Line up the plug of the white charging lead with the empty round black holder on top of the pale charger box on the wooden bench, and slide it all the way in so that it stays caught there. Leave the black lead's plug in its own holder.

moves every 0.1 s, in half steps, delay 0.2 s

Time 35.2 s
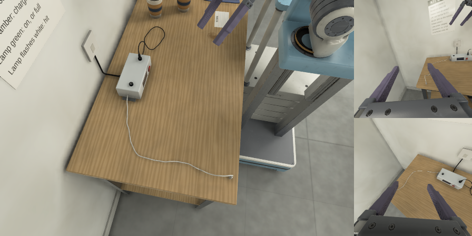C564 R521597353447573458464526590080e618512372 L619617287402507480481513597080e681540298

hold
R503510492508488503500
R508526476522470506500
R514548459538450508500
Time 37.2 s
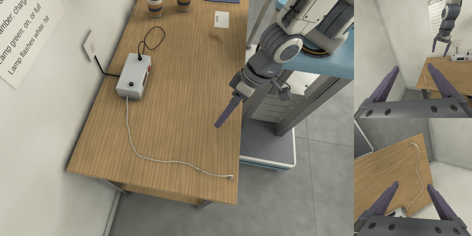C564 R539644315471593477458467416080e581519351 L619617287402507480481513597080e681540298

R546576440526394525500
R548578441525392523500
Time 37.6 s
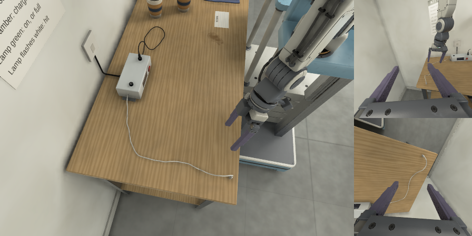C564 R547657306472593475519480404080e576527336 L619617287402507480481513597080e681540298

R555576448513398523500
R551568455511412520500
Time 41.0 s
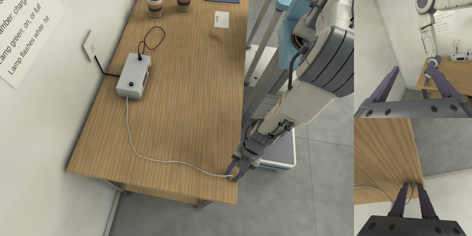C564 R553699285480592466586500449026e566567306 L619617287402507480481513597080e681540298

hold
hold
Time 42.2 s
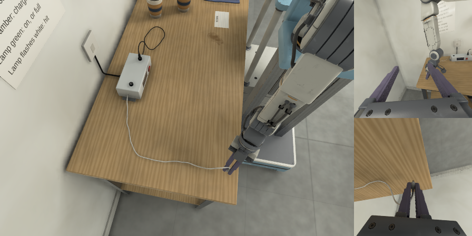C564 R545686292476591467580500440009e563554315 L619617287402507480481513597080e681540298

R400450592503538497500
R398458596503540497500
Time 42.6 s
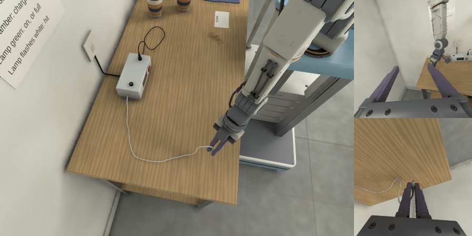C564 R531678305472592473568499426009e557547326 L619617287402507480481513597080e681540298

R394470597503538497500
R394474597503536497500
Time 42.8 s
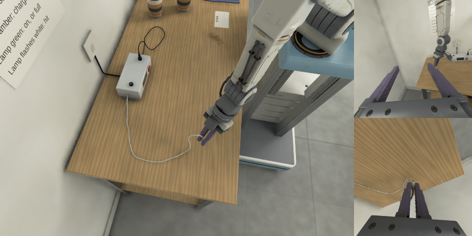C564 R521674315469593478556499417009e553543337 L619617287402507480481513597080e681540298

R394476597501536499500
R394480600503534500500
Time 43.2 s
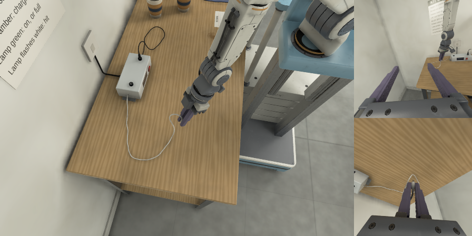C564 R503670331467593486538500408009e547541349 L619617287402507480481513597080e681540298

R394488600500530500500
R394490600500528500500
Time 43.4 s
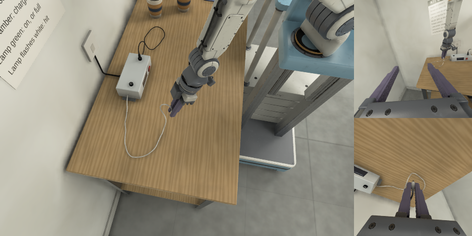C564 R494668339466593489529500404009e545542355 L619617287402507480481513597080e681540298

R392492602500528503500
R394496603500526503500
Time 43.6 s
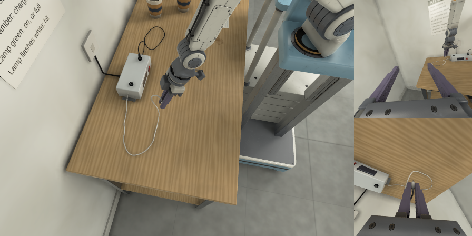C564 R485668347465593492521500402009e542544359 L619617287402507480481513597080e681540298

R394498603501524504500
R395502602501522504500
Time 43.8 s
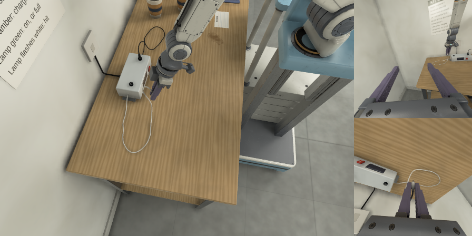C564 R477667355464593495514500401009e539546364 L619617287402507480481513597080e681540298

R397506598500520506500
R410518585500518506500
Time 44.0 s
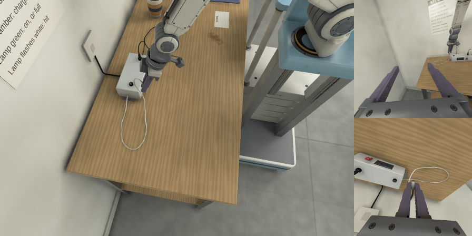C564 R470667362463593497509500400009e538548366 L619617287402507480481513597080e681540298

R426528570500514506500
R453540544
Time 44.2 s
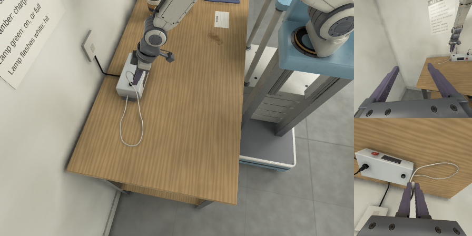C564 R461668370462593499503500400009e535552370 L619617287402507480481513597080e681540298

R475544523
R493536507
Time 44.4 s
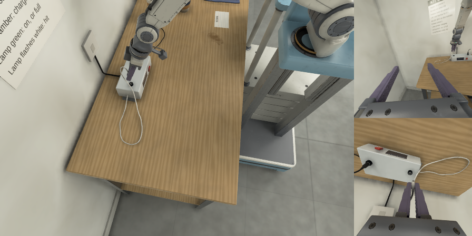C564 R455671375461592500499500400009e532558374 L619617287402507480481513597080e681540298

R499524501
R500512500
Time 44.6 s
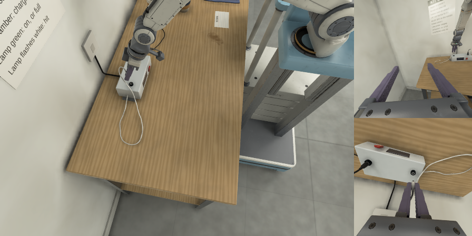C564 R454675377460592501498500400009e529563375 L619617287402507480481513597080e681540298

hold
hold
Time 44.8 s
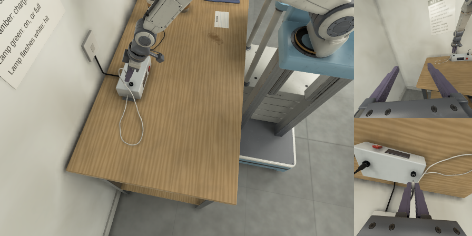C564 R453676377460592501498500400009e529564375 L619617287402507480481513597080e681540298

hold
hold
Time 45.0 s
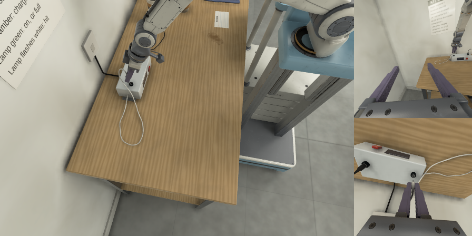C564 R453677377460592501498500400009e529564375 L619617287402507480481513597080e681540298

R506508500
R508514500
R510520502
R507518502500502500500
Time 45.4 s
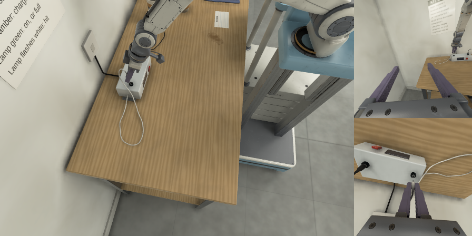C564 R454678377460592501498500400009e529565375 L619617287402507480481513597080e681540298

R504516502
R503516500
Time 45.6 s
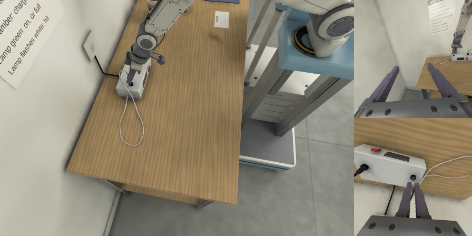C564 R455679377460592501498500400009e529565375 L619617287402507480481513597080e681540298

R501516499
R500518500
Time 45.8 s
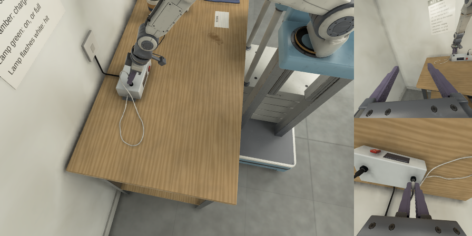C564 R455681377460592501497500400009e528566375 L619617287402507480481513597080e681540298

R500518500
R500522500
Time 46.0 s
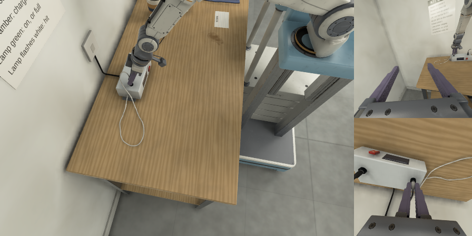C564 R455682377460592501497500400009e528567375 L619617287402507480481513597080e681540298

R503528500
R503534500
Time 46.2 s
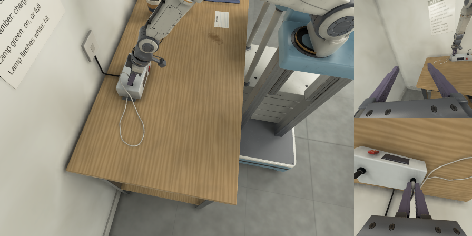C564 R455682377459591501497500400009e528568375 L619617288402507480481513597080e681540298

R503536500
hold
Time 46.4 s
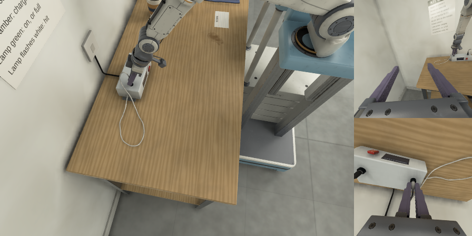C564 R455682377459591501497500400009e528568375 L619617288402507480481513597080e681540297

hold
hold
R501524499
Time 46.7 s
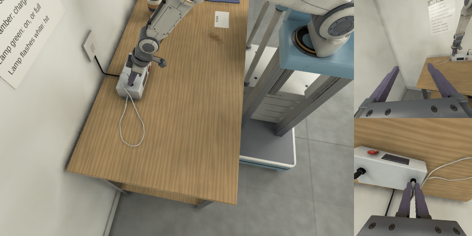C564 R455682377459591501497500400009e528568375 L619617288402507480481513597080e681540297

R501512499
R500504500
R500496500
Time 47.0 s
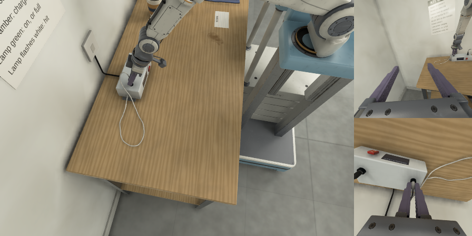C564 R455682377459591501497500400009e528568375 L619618288402507480481513597080e681540297

hold
R500494500
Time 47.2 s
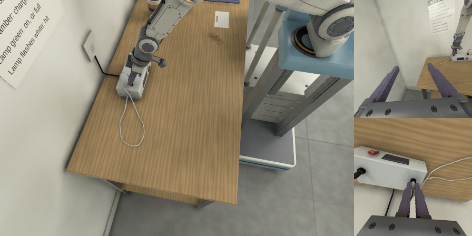C564 R455682377460592501497500400009e528568375 L619618287402507480481513597080e681540298

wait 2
R500494500500500500529
hold
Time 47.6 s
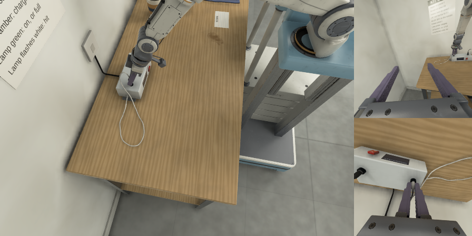C564 R455682377460592501497500400009e528568375 L619617287402507480481513597080e681539298

hold
hold
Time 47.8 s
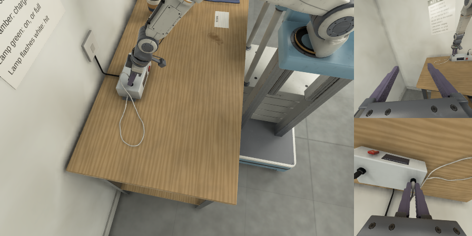C564 R455682377460592501498500400037e528567375 L619617287402507480481513597080e681539298

R503500500
R507488499
R513472499
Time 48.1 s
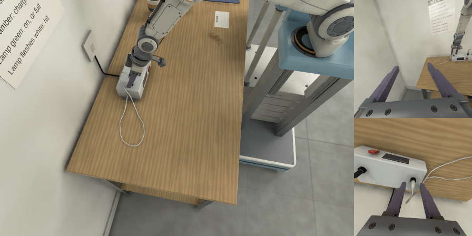C564 R455681377460592501498500400038e528567375 L619617287402507480481513597080e681540298

R521448499
R531430501
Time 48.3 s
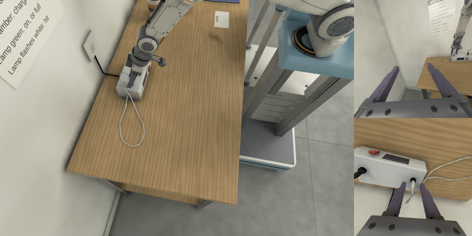C564 R455681377460592501497500400038e529565375 L619617287402507480481513597080e681540298

R538414500
R541408500
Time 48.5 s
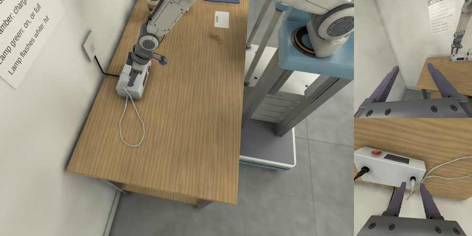C564 R457676377460592501497500400038e531560375 L619617287402507480481513597080e681540298

R538416500
R533430500
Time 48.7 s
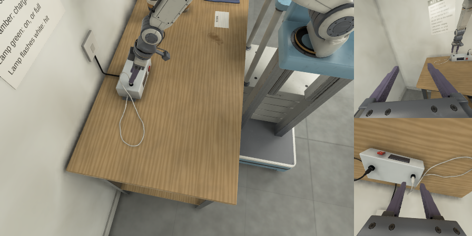C564 R460669377460592501497500400038e535553375 L619617287402507480481513597080e681540298

R521456499
hold
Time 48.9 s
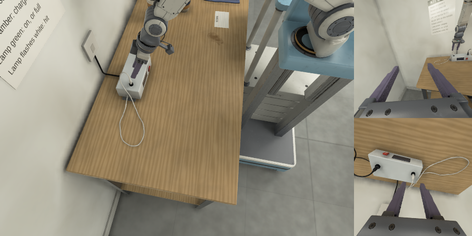C564 R463662377460592501498500400038e538547375 L619617287402507480481513597080e681540298

R503492500
hold
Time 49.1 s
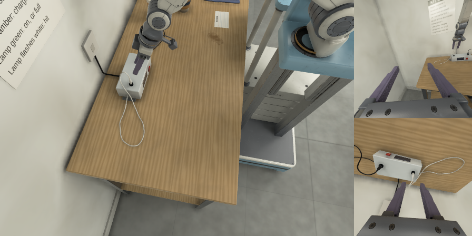C564 R465658377460592501497500400038e540545375 L619617287402507480481513597080e681540298

hold
R500500500
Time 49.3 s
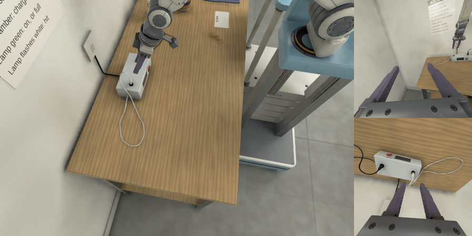C564 R465658377460592501498500400038e540545375 L619617287402507480481513597080e681540298

hold
hold
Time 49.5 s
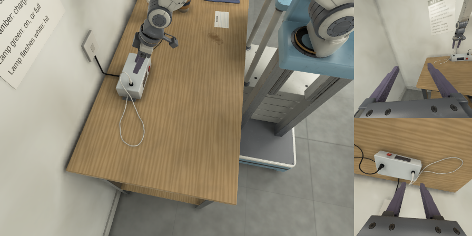C564 R465658377460592501498500400038e540545375 L619617287402507480481513597080e681540298

hold
hold
